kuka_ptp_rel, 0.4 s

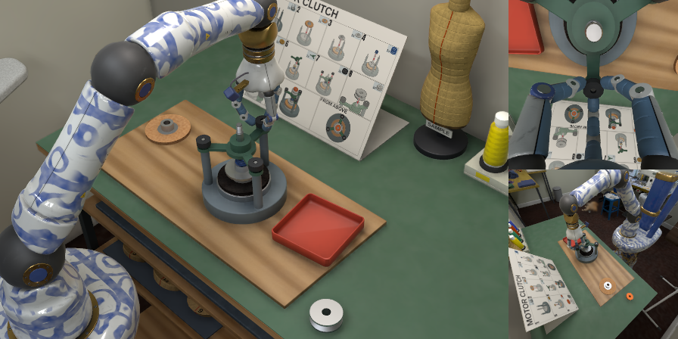R joints 17 34 27 73 -15 77 -60, 589 0 957, 0 1 -100, 35 94 1, 23, tips 0 -19 146, 17 10 147, -17 10 146. Torso joints 427. Base. Camera -227 -881 1872, 50 56 -66, 71 -70 -5

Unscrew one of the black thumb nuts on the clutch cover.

PTP_REL {A1 4.91, A2 1.89, A3 8.95, A4 -0.08, A5 -5.77, A6 1.19, A7 -43.60}
GRIP(8.5)
